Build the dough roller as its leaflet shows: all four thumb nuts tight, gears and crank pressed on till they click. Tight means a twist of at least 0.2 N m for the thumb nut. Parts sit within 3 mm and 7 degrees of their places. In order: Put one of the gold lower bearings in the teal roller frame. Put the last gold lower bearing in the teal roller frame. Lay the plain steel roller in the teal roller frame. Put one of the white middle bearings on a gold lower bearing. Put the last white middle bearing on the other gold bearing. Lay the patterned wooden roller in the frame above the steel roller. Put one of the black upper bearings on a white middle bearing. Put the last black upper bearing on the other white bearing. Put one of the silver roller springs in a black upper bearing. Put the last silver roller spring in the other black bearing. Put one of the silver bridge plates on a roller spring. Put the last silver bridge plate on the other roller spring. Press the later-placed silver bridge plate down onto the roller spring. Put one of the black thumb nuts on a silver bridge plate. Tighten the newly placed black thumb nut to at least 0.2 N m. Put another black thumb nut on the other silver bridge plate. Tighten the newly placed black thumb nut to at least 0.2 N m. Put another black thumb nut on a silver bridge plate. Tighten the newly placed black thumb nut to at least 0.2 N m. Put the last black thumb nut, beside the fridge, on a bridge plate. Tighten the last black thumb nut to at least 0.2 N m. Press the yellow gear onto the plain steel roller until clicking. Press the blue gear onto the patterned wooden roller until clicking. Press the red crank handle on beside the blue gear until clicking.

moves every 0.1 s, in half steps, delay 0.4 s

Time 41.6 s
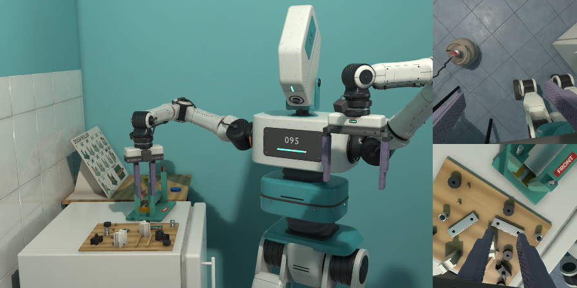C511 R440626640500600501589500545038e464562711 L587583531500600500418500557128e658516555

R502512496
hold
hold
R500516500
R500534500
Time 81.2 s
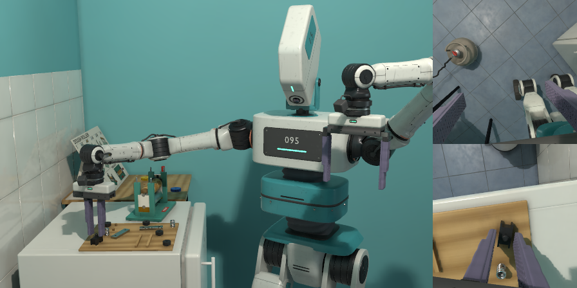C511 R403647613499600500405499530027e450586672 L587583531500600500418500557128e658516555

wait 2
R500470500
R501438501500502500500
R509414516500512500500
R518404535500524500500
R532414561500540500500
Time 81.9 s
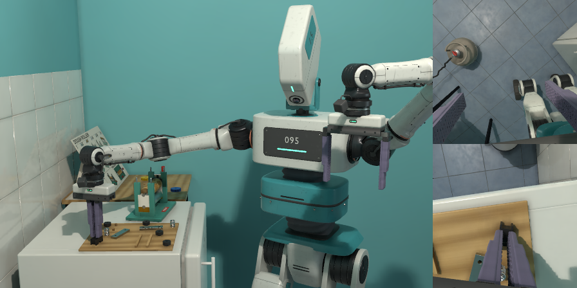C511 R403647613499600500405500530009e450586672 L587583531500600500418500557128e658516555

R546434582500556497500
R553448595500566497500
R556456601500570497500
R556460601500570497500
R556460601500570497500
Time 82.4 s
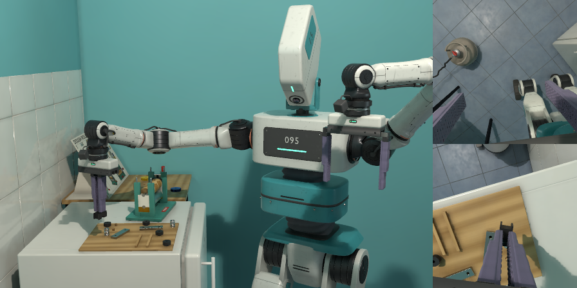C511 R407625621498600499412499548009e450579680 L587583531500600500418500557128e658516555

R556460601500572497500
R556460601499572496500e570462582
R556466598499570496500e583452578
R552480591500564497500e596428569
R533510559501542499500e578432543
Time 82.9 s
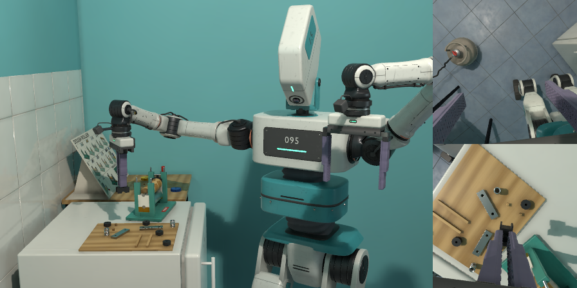C511 R422612648498600500459499591009e461569708 L587583531500600500418500557128e658516555

R515534525501518499500
R501532507
R499514501
hold
hold
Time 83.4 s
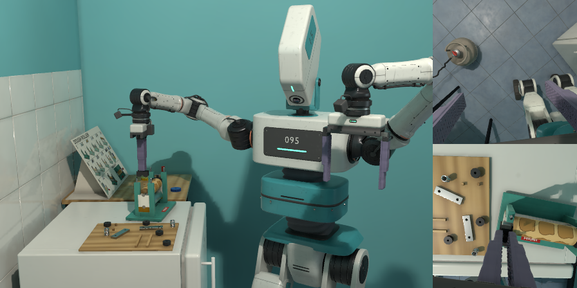C511 R435608672499600500517500598009e485553728 L587583531500600500418500557128e658516555

hold
hold
R496510501
R496520501499500499500
R497528500
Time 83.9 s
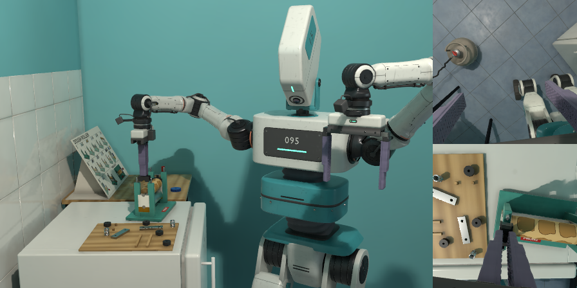C511 R435611673499600500518500598009e485553728 L587583531500600500418500557128e658516555

R500536500
R500546500
R499548501
R500532500
hold
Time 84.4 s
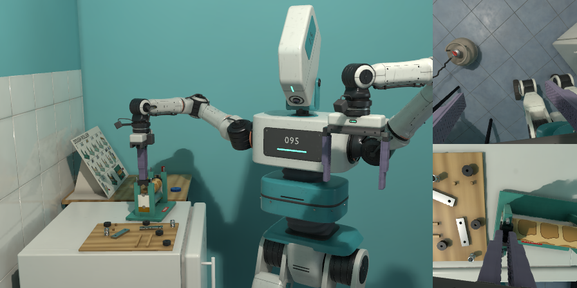C511 R435617673500600500518500598009e485553728 L587583531500600500418500557128e658516555

hold
R500500500500500500514
R500500500500500500510
hold
hold
hold
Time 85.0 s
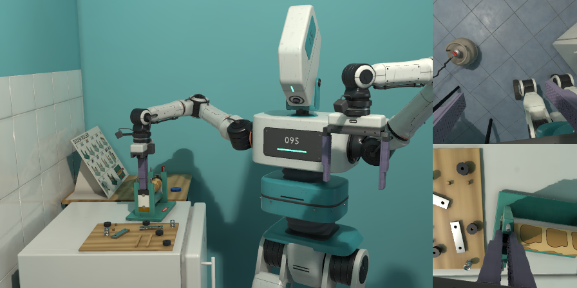C511 R435624673500600500518500598009e485553728 L587583531500600500418500557128e658516555

hold
hold
hold
R500474500
R503446497
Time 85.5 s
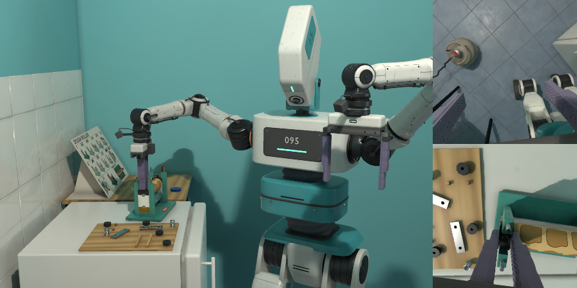C511 R435624673500600500518500598019e485553728 L587583531500600500418500557128e658516555

R516428485500502500500e500498500
R534426472500504500516e493502495
R556458451500506500500e489504494
R573500432500508500500
R579530427500508500500
R576546432499508499500
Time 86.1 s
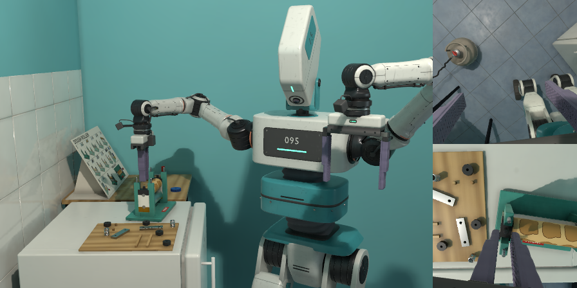C511 R437611671500600500519501598019e485553728 L587583531500600500418500557128e658516555

R564568443499508499500
R550586454499506499500
R532600470
R516600485
R506582495499500499500
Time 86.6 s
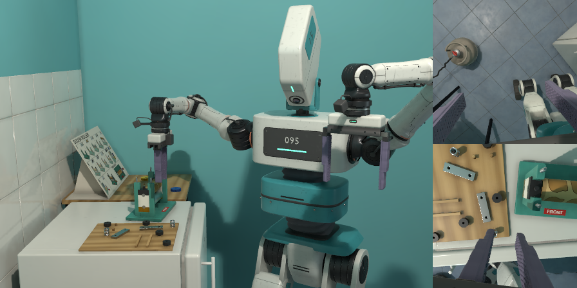C511 R456615654498600500526500596035e479554724 L587583531500600500418500557128e658516555

R501558499
R499530501
R499510501
R500502500
hold
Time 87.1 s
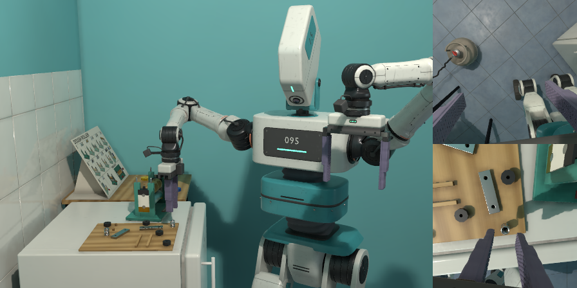C511 R463640648500600500528500596035e474555720 L587583531500600500418500557128e658516555

hold
R500514500
R501528501
R501530501
R500526500
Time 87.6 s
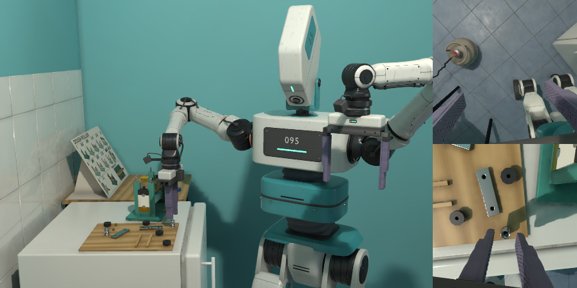C511 R462643648500600500528500596035e474555720 L587583531500600500418500557128e658516555

R501516501
hold
R500500500
R500500500500500500466
hold
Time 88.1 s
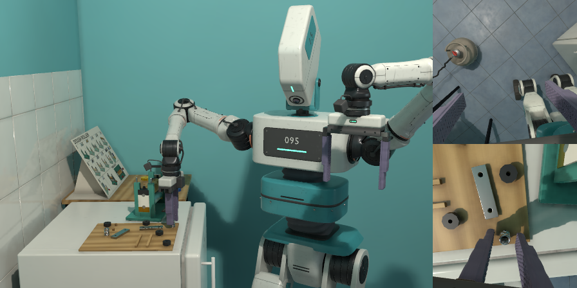C511 R463649648500600500528500596035e472556719 L587583531500600500418500557128e658516555

hold
hold
hold
hold
hold
hold
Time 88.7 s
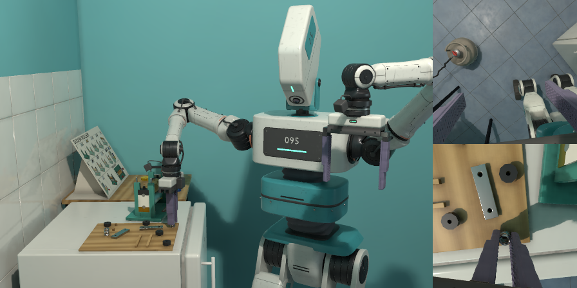C511 R463649648500600500528500596016e472556719 L587583531500600500418500557128e658516555

R499474501e510500510
R497448511e523490516
R489438541500498500500e554468537
R480438573500496500500
R474442592500496500500
R471446598501496499500
R471450598501496499500
R471452601501496499500e575492526
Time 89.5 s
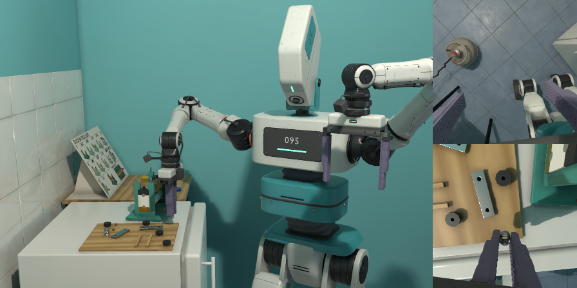C511 R461638655499600499527501596016e484550726 L587583531500600500418500557128e658516555

R471450601503496500500e566498521
R471450601503494500500e552502515
R471450601e538522517
R472452599500496500500e525530515
R472462599501496501500e518514508
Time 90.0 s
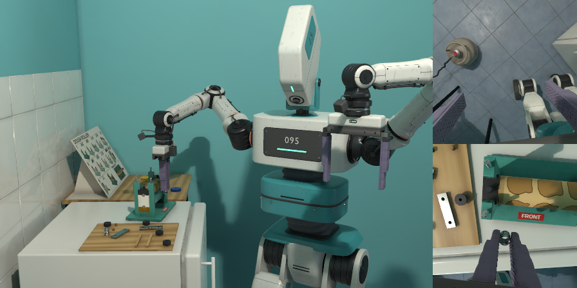C511 R453624682500600499524501597016e507545735 L587583531500600500418500557128e658516555

R472474591503496500500e507502502
R482506557
R492534524503498500500
R495530507
R499512499
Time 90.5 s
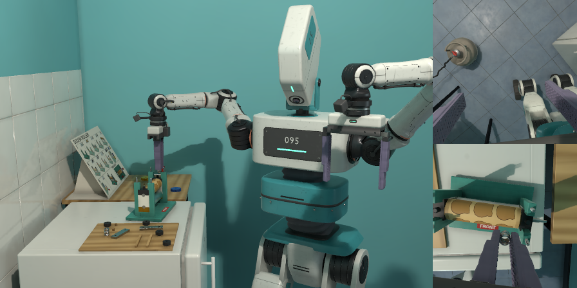C511 R445611709500600499520501598016e514549738 L587583531500600500418500557128e658516555

hold
R500502500
hold
R500500500
hold
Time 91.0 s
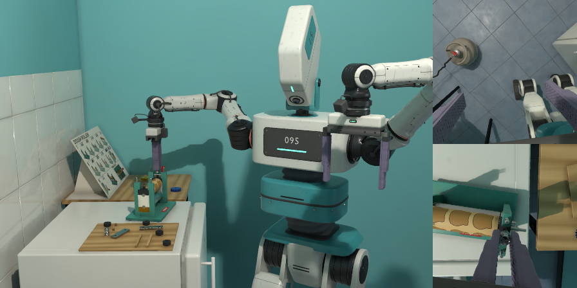C511 R443616715500600500518500598016e514550739 L587583531500600500418500557128e658516555

R500504500
R500510500
R500512500
R500512500
R500510500
R499510499
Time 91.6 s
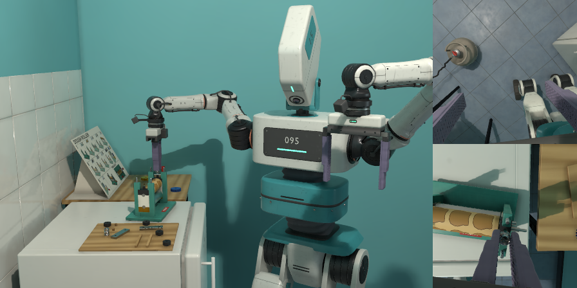C511 R443617715500600500519500598016e514551739 L587583531500600500418500557128e658516555

R500510500
R500510500
R500506500
hold
hold
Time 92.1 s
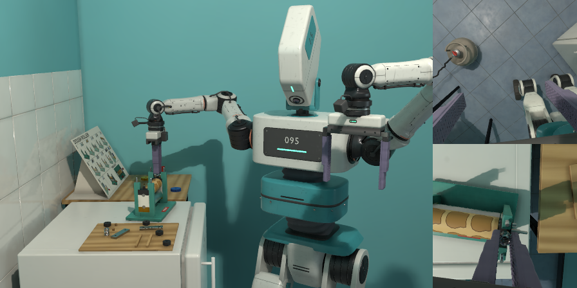C511 R443620715500600500518500598016e514551739 L587583531500600500418500557128e658516555

R500500500500500500515
R499500501500500500510
hold
R500500500
hold
hold
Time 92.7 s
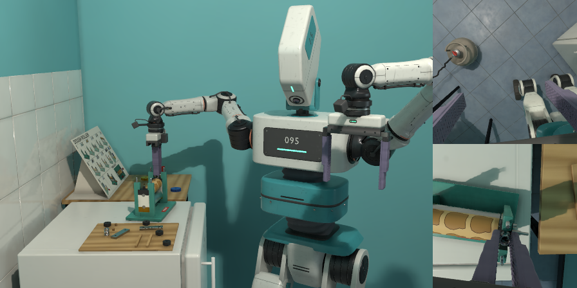C511 R443621715500600500518500598017e514551739 L587583531500600500418500557128e658516555

hold
hold
R500470500
R499436496e499486496
R490420471500502500500e481480491
R475422441500502500508e454474483
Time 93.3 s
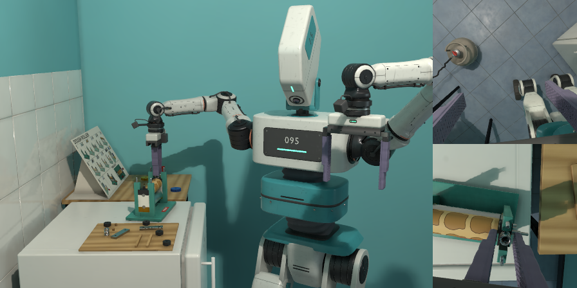C511 R443621715500600500518500598026e514551739 L587583531500600500418500557128e658516555

R461456414500504500500
R452494392499504499500
R449514383499504499500
R451520382500504500500e404510458
R451520382499504501500e401524452
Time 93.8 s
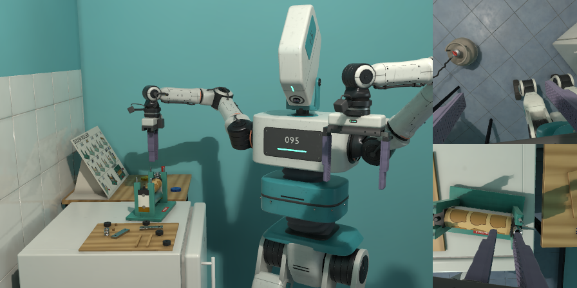C511 R438603703499600500520500598026e506546735 L587583531500600500418500557128e658516555

R449520383499504501500e399538444
R449520383499504501500
R451520388
R461516414499502501500
R473512441
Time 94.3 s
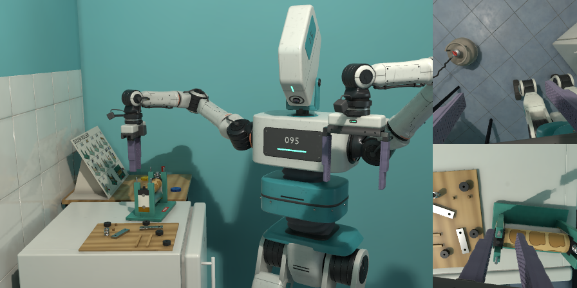C511 R424608671500600500524500597034e478550722 L587583531500600500418500557128e658516555

R479508454500502503500
R480508455e465562442 Le500500500
R477516448500502500500e472536444
R470538430500504500500e474528437
R469570422e477532434
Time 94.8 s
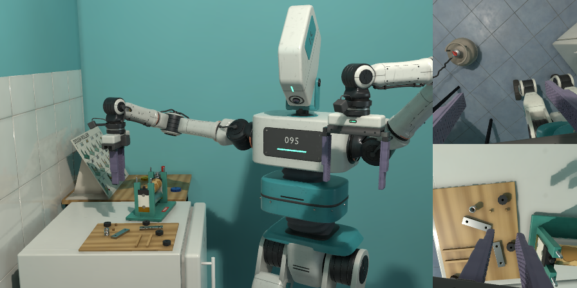C511 R415612650500600500526500597034e461568707 L587583531500600500418500557128e658516555

R474596442e491532464
R486608470500500503500e502524496
R495594491
R499568499
R499536501
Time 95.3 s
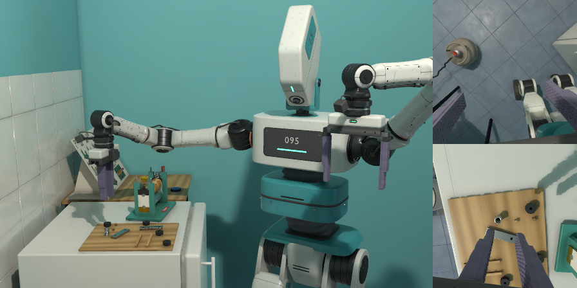C511 R408627632501600500528500596034e452583687 L587583531500600500418500557128e658516555

R501514501
hold
R500500500
hold
hold
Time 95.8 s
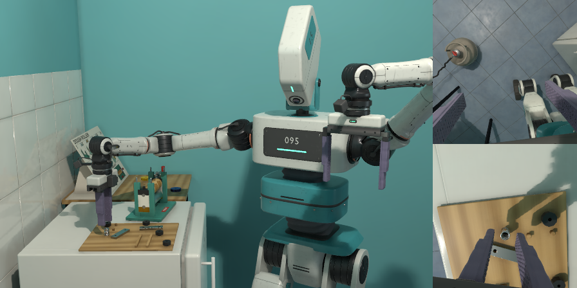C511 R407642630500600500528500596034e453585689 L587583531500600500418500557128e658516555

R503514500
R504528502
R503534500
R500530500
R500516500
R500504500
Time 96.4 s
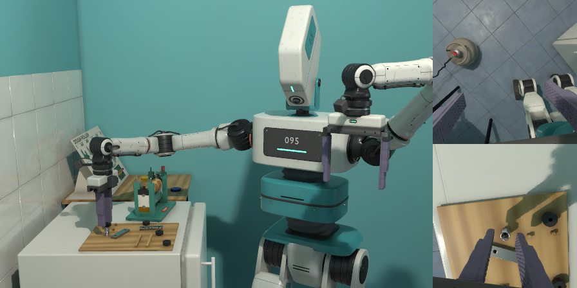C511 R407644630500600500528500596034e453586690 L587583531500600500418500557128e658516555

hold
R500500500500500500466
hold
hold
hold
hold
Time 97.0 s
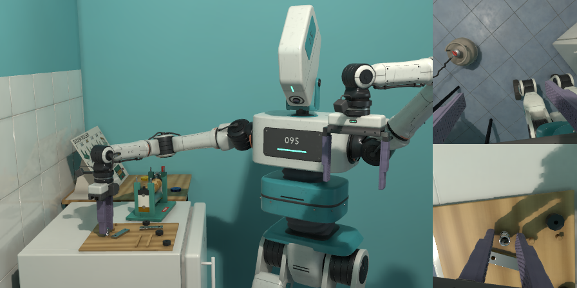C511 R407649630500600500528500596034e454587690 L587583531500600500418500557128e658516555

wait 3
R500474500
R503446503
R513424520
R527416541500498500500
R540424561500496497500
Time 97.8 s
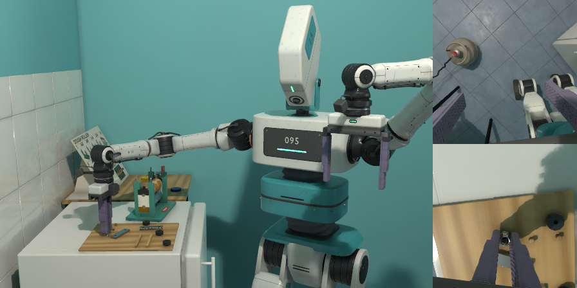C511 R408649631500600500528500596016e453586690 L587583531500600500418500557128e658516555

R549436577500494497500
R555444583500494497500
R558444583500494497500
R558444583500494497500
R555446583499494499500e581432564
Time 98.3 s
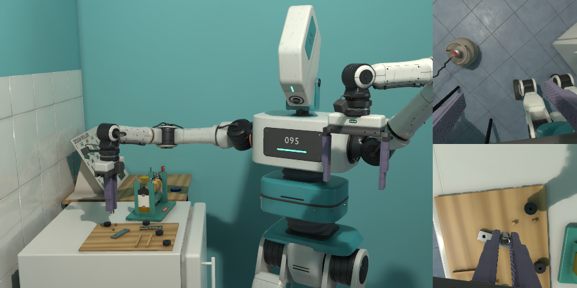C511 R414629641499600500526501596016e459572704 L587583531500600500418500557128e658516555

R555456583499494499500e583452557
R552470577500494497500
R533502551
R513532520
R501532504
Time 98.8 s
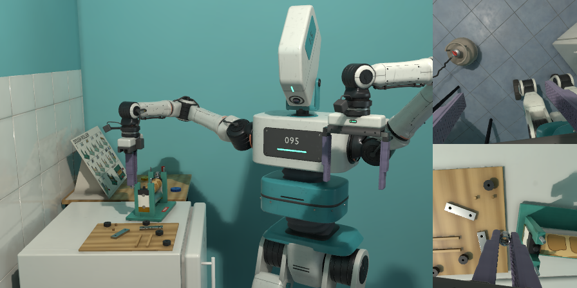C511 R429613664499600499521501598016e480551724 L587583531500600500418500557128e658516555

R499514501
hold
R500500500
hold
hold
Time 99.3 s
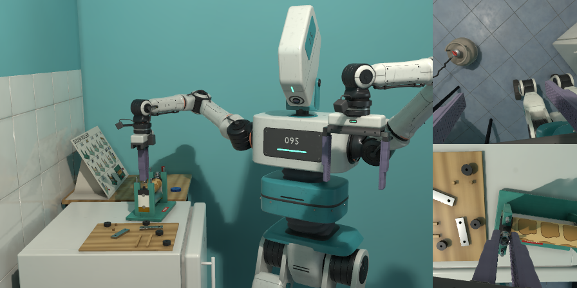C511 R435616673500600500519500598016e487549728 L587583531500600500418500557128e658516555

R500502500
R499506499
R497510500
R499512501
R500512500
R500510500501500501500
